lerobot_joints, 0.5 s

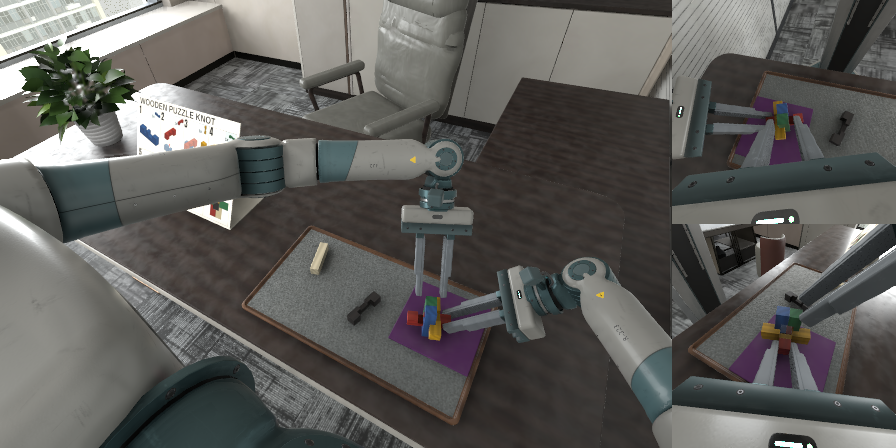R joints 44 49 -62 81 -65 77 -97, 522 -230 49, -29 73 -62, 93 37 0, 21. L joints 68 -7 -79 52 -81 92 -99, 532 -178 114, -53 -23 -82, -39 92 0, 36. Torso joints 780. Base. Camera 98 -269 746, 57 40 -72, 51 -86 -8
{"right_j1.pos": 44.0, "right_j2.pos": 48.6, "right_j3.pos": -62.2, "right_j4.pos": 80.7, "right_j5.pos": -64.6, "right_j6.pos": 76.9, "right_j7.pos": -96.6, "right_grip.pos": 16, "left_j1.pos": 67.7, "left_j2.pos": -7.4, "left_j3.pos": -79.2, "left_j4.pos": 52.1, "left_j5.pos": -81.1, "left_j6.pos": 92.2, "left_j7.pos": -99.3, "left_grip.pos": 28, "t1.pos": 779.6, "forward.pos": 0.0, "left.pos": 0.0, "turn_left.pos": 0.0}

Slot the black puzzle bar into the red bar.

{"right_j1.pos": 44.0, "right_j2.pos": 48.6, "right_j3.pos": -62.3, "right_j4.pos": 81.0, "right_j5.pos": -64.9, "right_j6.pos": 76.7, "right_j7.pos": -96.4, "right_grip.pos": 0, "left_j1.pos": 60.7, "left_j2.pos": 18.0, "left_j3.pos": -76.5, "left_j4.pos": 89.7, "left_j5.pos": -87.3, "left_j6.pos": 74.8, "left_j7.pos": -63.2, "left_grip.pos": 28, "t1.pos": 779.4, "forward.pos": 0.0, "left.pos": 0.0, "turn_left.pos": 0.0}
